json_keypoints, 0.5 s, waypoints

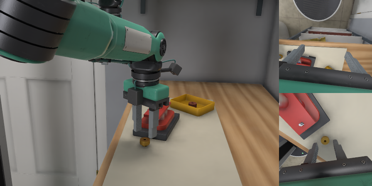R 477 -88 55, 0 0 -100, 85 -53 0, 42. L 313 150 181, 0 0 -100, 0 100 0, 110. Camera 621 -777 382, -21 93 -31, 97 23 1
{"right": {"points": [477.2, -88.7, 174.9, 451.1, -71.8, 55.0, 503.2, -104.5, 54.9]}, "left": {"points": [313.2, 150.2, 301.4, 312.8, 215.2, 181.4, 312.9, 85.2, 181.4]}}

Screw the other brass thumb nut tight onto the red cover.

{"right": {"points": [477.6, -87.0, 144.9, 451.6, -70.1, 25.0, 503.6, -102.9, 24.9]}, "left": {"points": [313.0, 150.2, 301.4, 312.8, 215.2, 181.4, 312.9, 85.2, 181.4]}}
